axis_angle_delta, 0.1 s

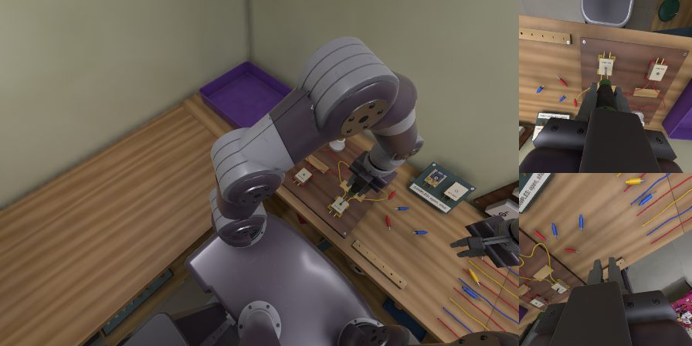R 426 -255 171, 0 0 -100, -45 -89 0, 14. L 383 34 171, 0 0 -100, 8 100 0, 31. Base. Camera -13 45 749, 34 34 -88, 71 -70 0

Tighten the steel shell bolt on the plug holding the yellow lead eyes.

right position: 0.0 0.0 0.0
left position: 0.0 0.1 0.4; rotation: 0.00 0.00 1.00 15.0; gripper: 2.1
base: 0.0 0.0 0.0
